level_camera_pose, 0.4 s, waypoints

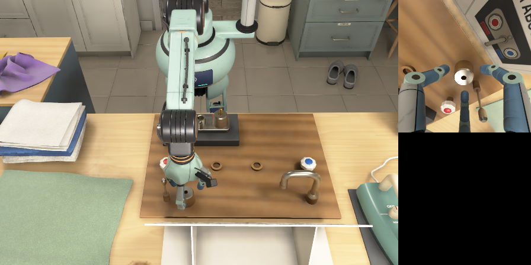R -58 819 556, 0 100 1, -94 1 -35, 66, tips 0 -41 147, 36 21 147, -36 21 147. Base. Camera 1738, -2 73 68, 100 3 0
R485705389500600501406501465066t500500500i500500500m500500500 B500500500

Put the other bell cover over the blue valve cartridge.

R486710389500600501406500465067i500501499
